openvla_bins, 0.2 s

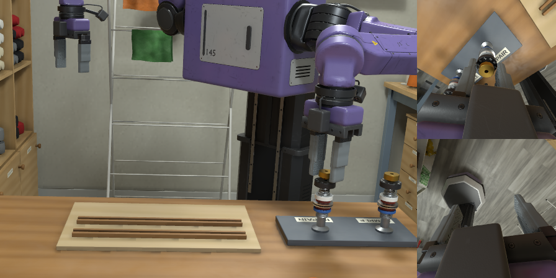R -359 -193 1488, -5 97 25, -73 -21 65, 94. L 209 57 1003, -5 97 25, -62 -23 75, 36. Base. Camera 420, 5 -97 -25

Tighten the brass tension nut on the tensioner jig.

128 128 128 128 128 128 255 128 128 128 132 45 107 98 128 128 128
